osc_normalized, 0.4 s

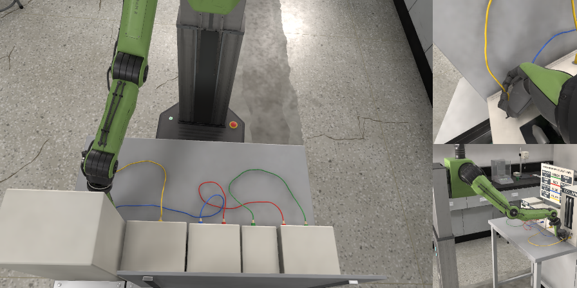R 686 -308 45, 63 -61 -48, -3 60 -80, 0, tips 20 37 105, 22 53 108, 7 45 63, -10 43 56. Base. Camera 899 12 1008, -47 4 -88, -7 99 9

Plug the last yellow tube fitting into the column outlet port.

[-0.119, 0.056, 0.069, 0.002, 0.007, -0.001, 0.68, -0.011, -0.112, 0.025, -0.020, 0.131, 0.026, -0.003, -0.007, 0.059, 0.000, -0.015, 0.056, 0.004, 0.000, 0.004]
